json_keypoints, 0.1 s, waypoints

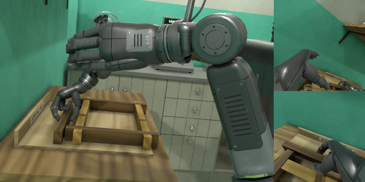R 621 -206 47, 0 40 -92, 100 1 0, 32, tips 15 23 124, 23 70 125, 7 70 125, -9 40 66, -21 39 60. L 498 261 350, 34 -88 -33, -94 -34 -5, 96, tips 15 12 123, 21 -106 124, 4 -106 125, -13 -107 122, -28 -104 102. Base. Camera 489 832 406, -10 -97 -22, -99 8 11
{"right": {"points": [621.7, -254.8, 156.4, 595.0, -206.7, 46.6, 647.1, -206.2, 46.6], "thumb": [14.5, 22.9, 124.4], "index": [23.3, 69.7, 125.4], "middle": [6.7, 70.2, 125.5], "ring": [-9.5, 39.9, 65.5], "little": [-21.5, 38.9, 59.6]}, "left": {"points": [457.9, 367.0, 389.8, 444.0, 241.6, 346.8, 552.9, 281.1, 352.6], "thumb": [15.0, 12.0, 123.1], "index": [21.1, -105.6, 124.2], "middle": [3.9, -106.2, 125.3], "ring": [-12.6, -106.9, 121.5], "little": [-28.1, -104.4, 102.2]}, "base": [0.0, 0.0, 0.000]}

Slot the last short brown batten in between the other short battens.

{"right": {"points": [621.4, -255.4, 157.3, 596.2, -206.7, 47.7, 646.4, -206.8, 47.6], "thumb": [14.6, 25.4, 124.4], "index": [23.3, 67.3, 125.4], "middle": [6.7, 67.8, 125.5], "ring": [-9.5, 39.9, 65.2], "little": [-21.3, 39.0, 58.0]}, "left": {"points": [457.9, 367.2, 389.8, 444.0, 241.9, 346.7, 552.9, 281.4, 352.7]}, "base": [0.7, 0.9, 0.000]}
